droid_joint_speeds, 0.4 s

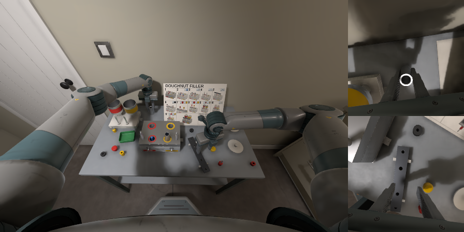R joints 71 42 -98 129 -114 83 -110, 430 -173 69, 0 0 -100, 32 -95 0, 62. L joints 76 17 -94 49 -95 75 -148, 771 177 45, 0 0 -100, -2 -100 0, 29. Torso joints 780. Base. Head 0 49. Camera 135 -1 703, 66 0 -75, 0 -100 0

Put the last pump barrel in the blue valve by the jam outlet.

[0.00, 0.00, 0.00, 0.00, 0.00, 0.00, 0.00, 0.51, 0.04, 0.05, 0.00, 0.14, 0.00, 0.04, 0.08, 0.85, 0.000, 0.000, 0.000, 0.000, 0.00, 0.00]
